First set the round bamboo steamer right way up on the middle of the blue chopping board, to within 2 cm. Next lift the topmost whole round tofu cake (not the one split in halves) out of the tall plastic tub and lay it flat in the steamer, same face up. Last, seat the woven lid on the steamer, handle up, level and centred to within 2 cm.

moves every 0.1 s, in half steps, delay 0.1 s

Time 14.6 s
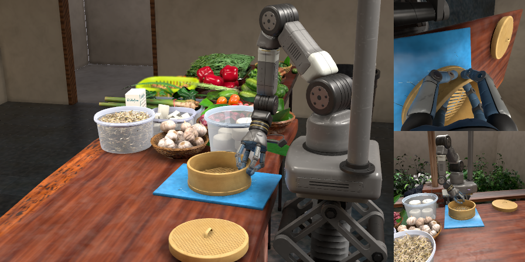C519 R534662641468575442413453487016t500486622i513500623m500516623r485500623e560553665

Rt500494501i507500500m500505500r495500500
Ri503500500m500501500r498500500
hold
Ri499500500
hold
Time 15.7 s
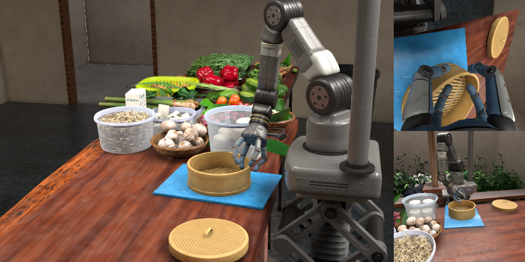C519 R534655641468575442413453488048t500469623i530500623m500530623r470500623e564547660

R504436557511494489500t500475500i525500500m500526500r475500500
R504446578514492486500t500467500i534500500m500535500r466500500
R505456588516492485500t500473500i530500500m500530500r470500500
R505462593516492485500m500519499r481500499
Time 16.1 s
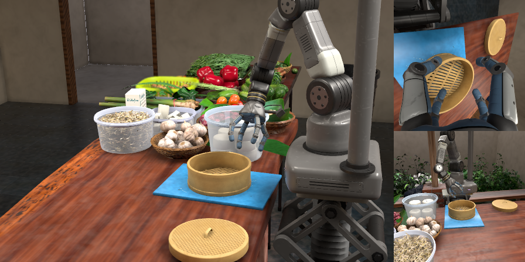C519 R535641652475580446410460481096t500445624i553500624m500554624r447500624e572539652

R503466594517492484500t500492499
R506470595517492484500
R507472597517492482500
R505476597517492482500
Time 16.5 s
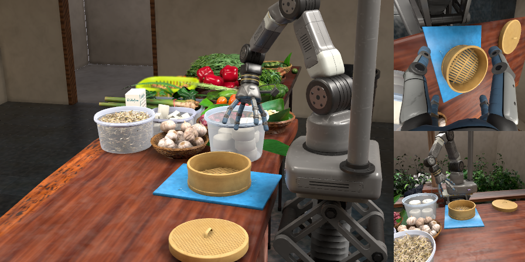C519 R537634673489589456408474472126t500427623i572500623m500573623r428500623e573540654

R504482600517492484500r494500498
R505488597517492484500r492500497
R505490588516492487500r497500499
R504492569513494490500
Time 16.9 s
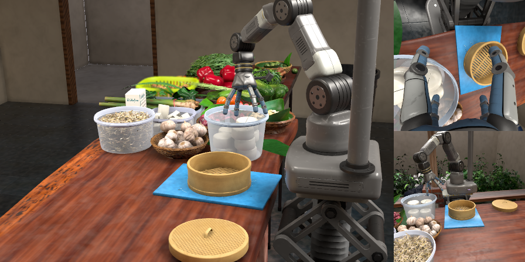C519 R538630695503594467407490464126t500427623i572500623m500573623r428500624e569546662

R503494550510496492500
R503496529507498495500
R502498516504498499500
hold
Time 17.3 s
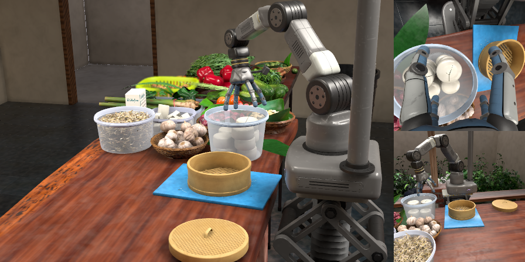C519 R539629707510596474408499461126t500427623i572500623m500573623r427500623e567551667

hold
hold
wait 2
Ri504500498r497500498
Ri512500494r489500494
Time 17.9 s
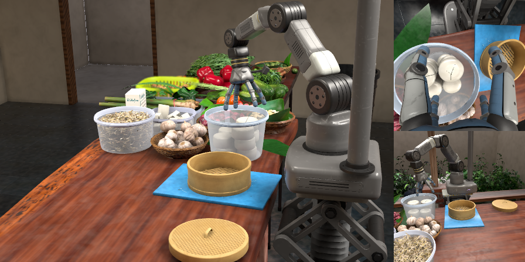C519 R539629708511596475408500460126t500427623i573500623m500573623r427500623e567551667

Ri512500494r486500492
Ri518500489r483500489
Ri515500489r489500492
Ri510500493r492500494
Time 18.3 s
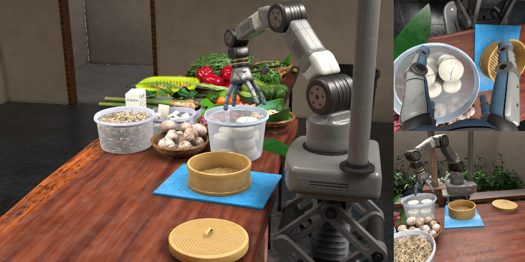C519 R539629708511596475408500460126t500427623i589500614m500573623r411500614e567551667

Ri504500496r495500497
Rt500501500i503500497
R503500501t500505500i502500498m500494500r498500498
R500512504t500512500m500488500r499500499
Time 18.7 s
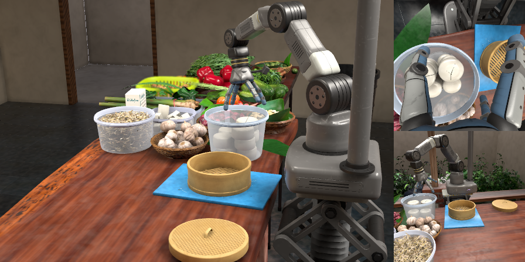C519 R539629708511596475408499460126t500428623i596500609m500573623r405500609e567551667

R497528508t500512500m500489500
R494544511t500510500m500489500
R494552513t500507500m500489500
R497544508t500505500m500496500
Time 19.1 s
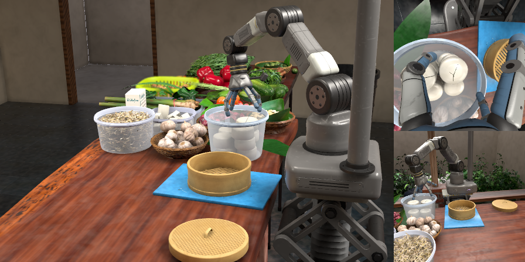C519 R538637710511596474408500460103t500442624i596500608m500558624r404500608e565555670

R498532505t500505500m500496500
R501524502t500501500m500496500
R502522499t500510501i497500503m500476498r503500503
R502522499t500502500i501500500m500498500r499500500
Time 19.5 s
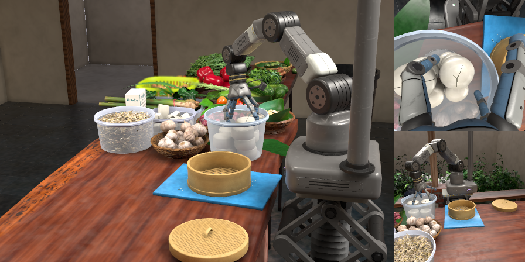C519 R537644711511596474408499460092t500446624i596500608m500551624r404500608e563559673

R502522499t500504499i499500500m500495499r501500500
R502522499t500498499i501500499m500510500r499500499
R502520499r498500498
R502516499t500498500i502500498r498500498
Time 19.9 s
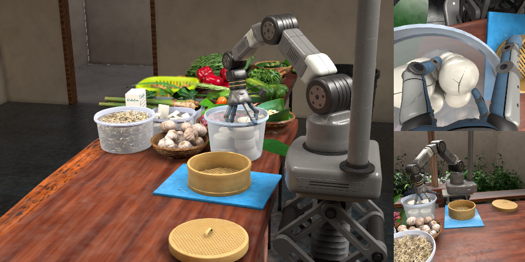C519 R537650711511596475408499460083t500450623i594500611m500547623r406500611e562561674

R502512499i503500498r497500497
R502506499
Ri502500498
Ri501500499r498500498
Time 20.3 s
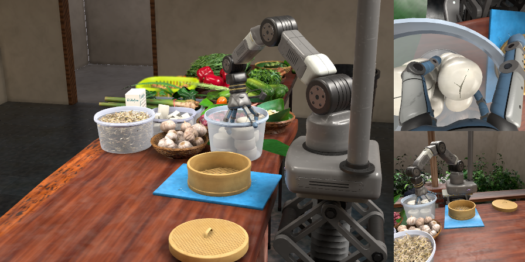C519 R537652711511596475408499460089t500449623i596500609m500551623r406500610e562563675

hold
Rt500505500m500495500
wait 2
Rm500495500
Rt500502500m500495500
Rt500503500m500495500
Rt500505500m500501500
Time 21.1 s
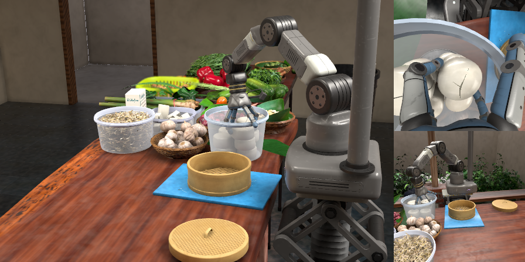C519 R537652711511596475408499460077t500454623i596500608m500545623r407500611e562563675

Rt500502500m500497500
Rt500505499i497500503m500491499r499500499
Rt500503500i495500504m500489499r502500501
Rt500505500i495500504r503500502
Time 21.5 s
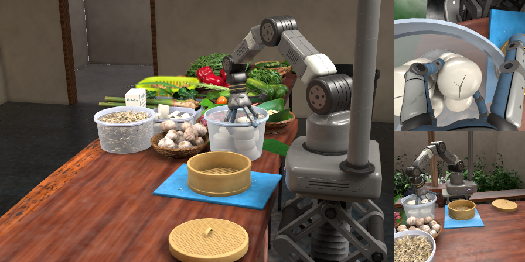C519 R537652711511596475408499460074t500456623i595500609m500544623r407500612e562563675

Rt500505499i495500504r503500502
Rt500506499i495500504m500492499
Ri495500504r499500499
hold
R502496499
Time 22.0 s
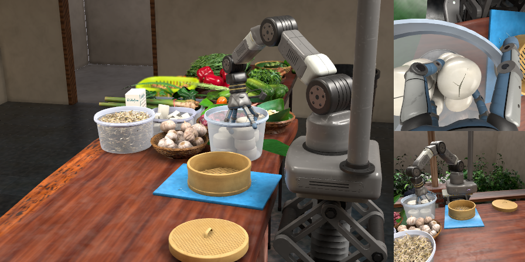C519 R537652711511596474408499460072t500457623i591500613m500542623r414500617e562563675

R500482500
R500464500t500506500m500491499r497500498
R502444499
R502430499
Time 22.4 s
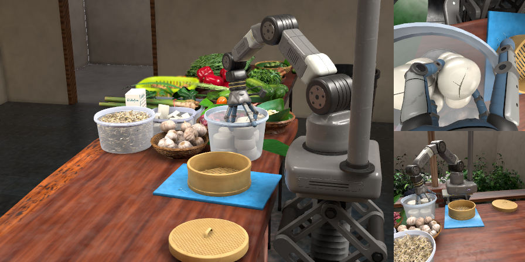C519 R537648711511596475408499460071t500457623i588500616m500541623r415500618e563561674

R502426499
R501428497500502500500
R494438481499506498500
R485452458499512498500
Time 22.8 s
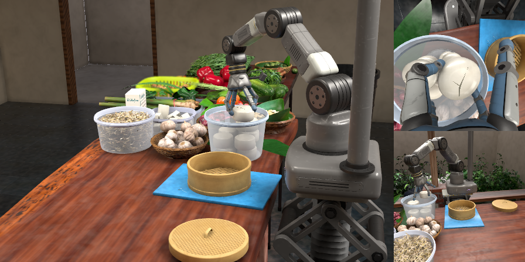C519 R537633711510596475408500461069t500458624i587500616m500540623r412500616e565555670

R476472430500522500500
R468492409500530500500
R466502399498532501500
R466504399498532501500
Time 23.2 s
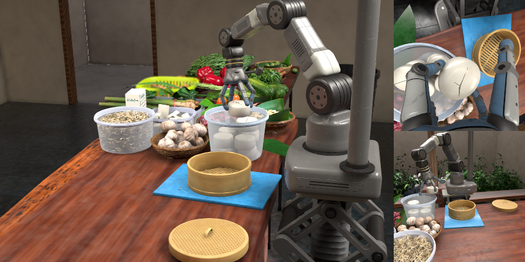C519 R532628697507596474403500475068t500458624i587500616m500540623r412500616e566547661

R467510401498532501500t500507499m500492499
R466518404498532501500
R466524406498534501500
R468532405500534500500
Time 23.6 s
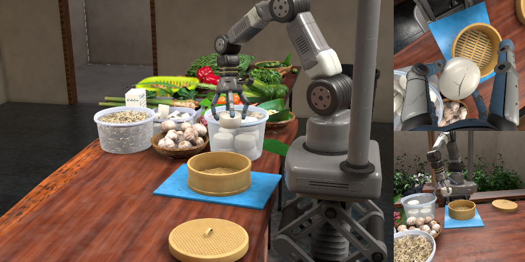C519 R523631675500596472400500500067t500459623i587500616m500540623r412500616e566541651

R470540411500534500500
R471544417498532501500
R478542434498526501500
R484536450498520501500
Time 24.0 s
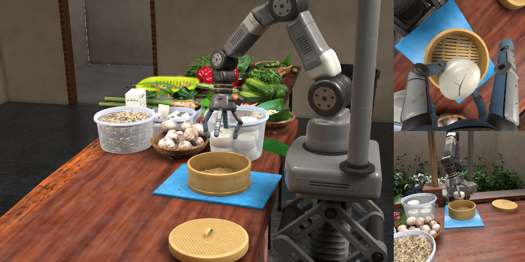C519 R515640655493596473403500525066t500460623i587500616m500539624r412500616e563540644

R489526468498514501500
R494514481498508501500
R499504492500504500500
hold
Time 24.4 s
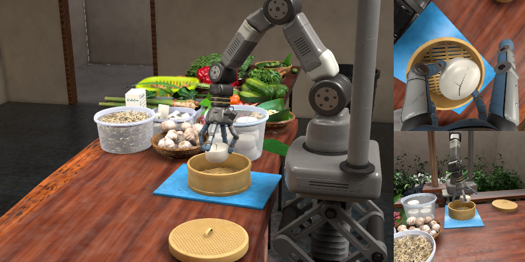C519 R512646646490596473407500536066t500460623i587500616m500539624r412500616e559541642

hold
hold
hold
R501510502
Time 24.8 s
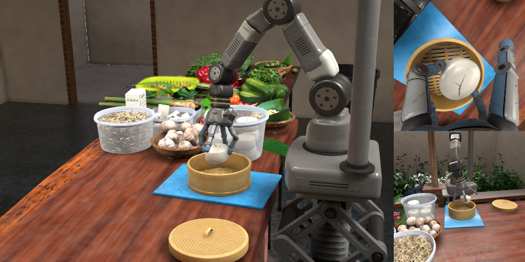C519 R512647646490596473407500537065t500460623i587500616m500539624r412500616e559541642

R500526504
R500536504
R501540502
R503542501
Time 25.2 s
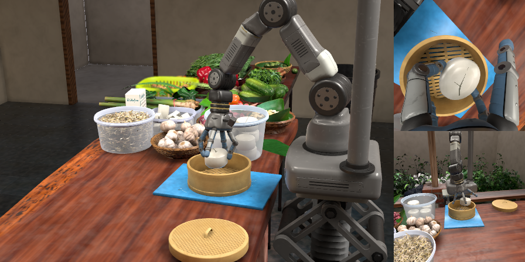C519 R512652647490596473407500537065t500460623i587500616m500539624r412500616e556544643

R504542500t500506499m500491498
R503536501
R503530501
R503522501
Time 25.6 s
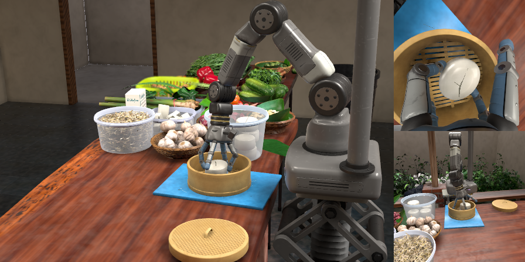C519 R511661647490596473407500537065t500460623i587500616m500538623r412500616e550549646

R502512499
R502504499
hold
hold
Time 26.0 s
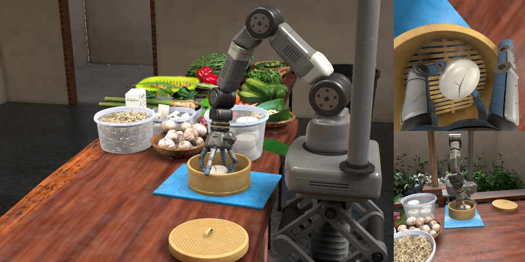C519 R511665647490596473407500537064t500460623i587500616m500538623r412500616e548552647

R503496501
Rt500505499m500494499
Rt500501500m500498500
Rt500499500m500501500
Rt500496500m500503500
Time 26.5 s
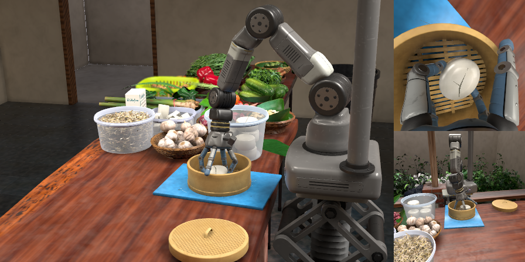C519 R511665647490596473407500537065t500460623i587500616m500538623r412500616e548552647

Rt500495500m500505500
Rt500489500i504500497m500512500r496500497
Rt500492500i507500495m500510500
Rr493500494
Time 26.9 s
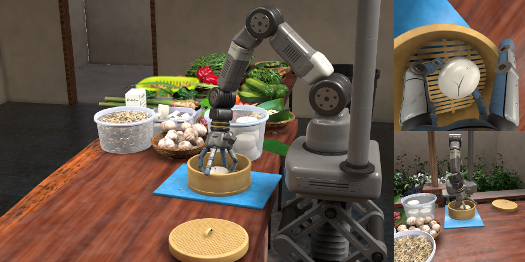C519 R511665647490596473407500537081t500452624i588500615m500546624r411500615e548551647

Ri505500495r496500497
Rr497500497
Ri503500497r497500497
Rr497500497
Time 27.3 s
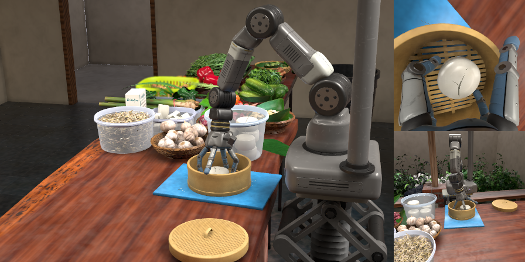C519 R511665647490596473407500537088t500449623i592500612m500550623r407500611e548551647

Ri506500495
hold
Ri503500497r499500499
R503496501i502500498
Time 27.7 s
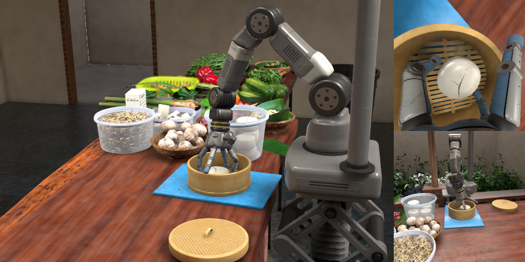C519 R511665647490596473407500537088t500449623i596500609m500550623r404500609e548551647

R503484501
R502468499
R502446499
R502434499
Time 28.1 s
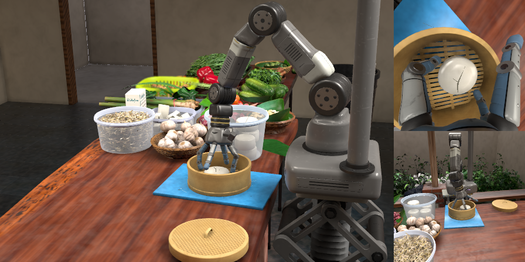C519 R512661647490596473407500537088t500449623i595500610m500550623r404500608e550549646

R503440501
R501452502
R501468502
R502482499
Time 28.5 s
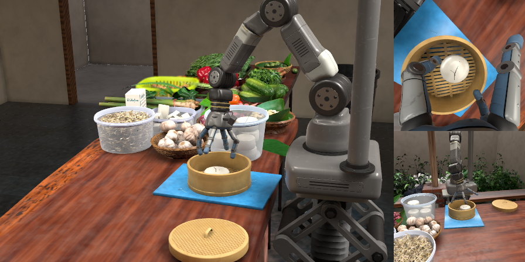C519 R512650647489596473407500537088t500449623i595500610m500550623r404500608e557543643

R500490500
hold
R503498501
hold
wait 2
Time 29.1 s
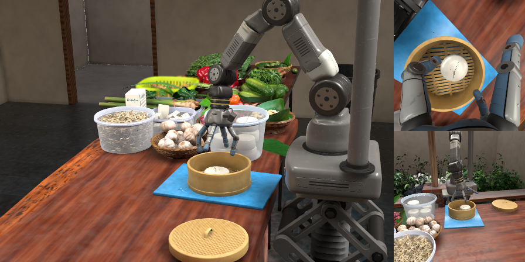C519 R512647647490596473407500537088t500449623i595500610m500550623r404500608e559542642

Rt500499500i501500499m500501500r501500501
Rt500494501i496500503m500507501r506500505
Rt500487501i487500509m500515501r515500511
Rt500483500i482500511m500519500r520500513
Rt500486499i485500508m500515499r518500510
Rt500491499i492500503
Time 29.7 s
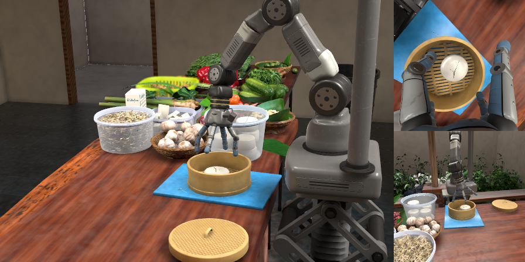C519 R512647647490596473407500537114t500436624i581500620m500564625r416500617e559542642

Rm500503499
Ri501500498
Ri503500498
R501496491498502501500t500511500i492500497m500489500r513500500
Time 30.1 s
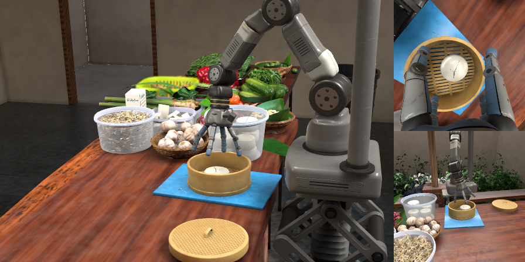C519 R512647647490596473407500537126t500427623i569500626m500572623r427500623e559542642

R501496476496508500500t500512500i492500497m500488500
R502494456490512497500t500510500m500489500r512500500
R502490435487518494500t500507499i496500497m500490499r511500499
R500490420484522493500t500506500i492500499m500489500r512500500
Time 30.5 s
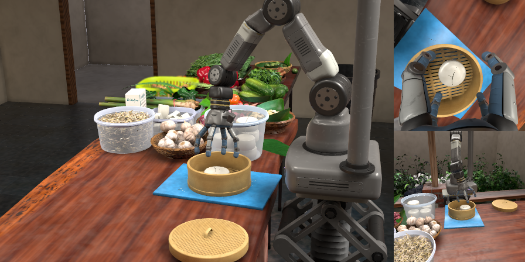C519 R511647641489595470409502541108t500439624i560500624m500561624r440500623e559541640

R499492416483522494500t500506500i489500500m500489500r512500500
R499494418483524494500t500506500i489500500m500488500r513500500
R499496418483524494500t500507499i489500500m500488500r512500500
R499498418483524494500t500508500i489500500m500488500r512500500
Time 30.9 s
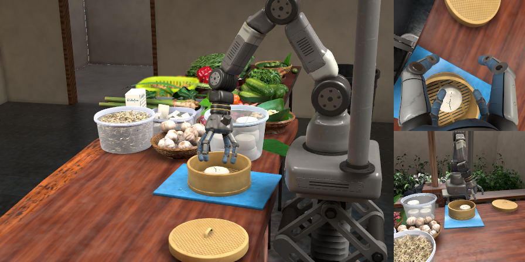C519 R511646623488591461418513556088t500446624i550500623m500548623r454500623e559540635

R501502418483522494500t500508500i488500500m500494500r505500500
R501506418481522495500t500508500i495500500m500495500r505500500
R499508418481524495500t500510500i495500500m500496500
R499510418483524494500t500502499i496500499m500495499r504500499
